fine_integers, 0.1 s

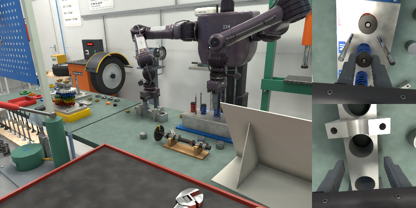R 373 -297 905, 0 1 -100, -99 17 0, 64. L 360 90 995, 0 1 -100, 100 0 0, 25. Base. Camera 1321 495 1360, -74 -59 -32, -61 79 -5
37314,-29711,90529,-20253,23939,58,6443,35992,8974,99546,-22239,-22167,-102,2492,0,0,0

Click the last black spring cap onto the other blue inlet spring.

37393,-29719,89949,-20251,23935,47,6443,35957,9048,98945,-22223,-22164,-70,0,10,12,-1
